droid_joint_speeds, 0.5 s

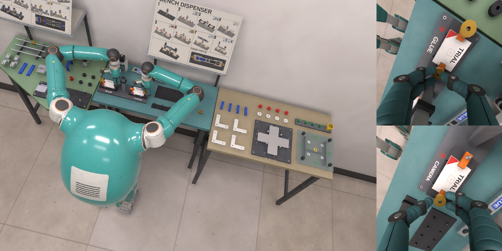R joints 107 57 -68 113 -90 90 -134, 464 -90 860, 4 3 -100, 82 57 5, 24, tips 0 -21 145, 12 19 147, -12 20 146. L joints 114 58 -75 108 -81 87 103, 468 95 866, -4 -3 -100, 89 46 -5, 6, tips 0 10 142, 12 -14 145, -12 -13 145. Torso joints 372. Base. Camera -600 -367 2462, 49 -1 -87, 21 -97 13

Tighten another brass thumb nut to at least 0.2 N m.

[-0.01, 0.01, 0.00, 0.00, -0.01, 0.00, -0.05, 0.89, 0.000, 0.009, -0.004, 0.000, -0.008, -0.003, 0.000, -0.012, -0.002, -0.03, -0.08, 0.06, -0.04, -0.04, 0.13, -1.43, 0.92, 0.000, 0.016, 0.006, 0.000, -0.013, 0.004, 0.000, -0.012, 0.004, 0.000, 0.000, 0.000, 0.000]
